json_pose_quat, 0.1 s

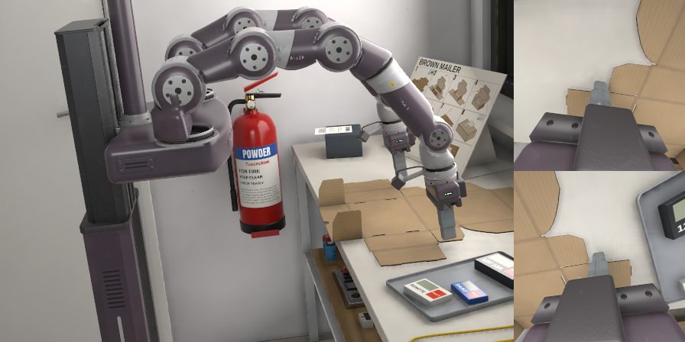R 589 -207 33, 11 0 -99, 0 -100 0, 0. L 589 205 33, 11 0 -99, 0 -100 0, 0. Base. Camera 160 -1659 676, 2 95 -30, 99 -6 -10
{"right": {"position": [0.589, -0.207, 0.033], "rotation": [0.001, -0.999, 0.002, -0.054], "gripper": 0.000}, "left": {"position": [0.589, 0.205, 0.033], "rotation": [0.001, 0.998, -0.001, 0.055], "gripper": 0.000}, "base": [0.000, 0.000, 0.000]}

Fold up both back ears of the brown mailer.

{"right": {"position": [0.602, -0.208, 0.017], "rotation": [0.001, -0.998, 0.002, -0.063]}, "left": {"position": [0.601, 0.206, 0.017], "rotation": [-0.001, 0.998, -0.001, 0.063]}}
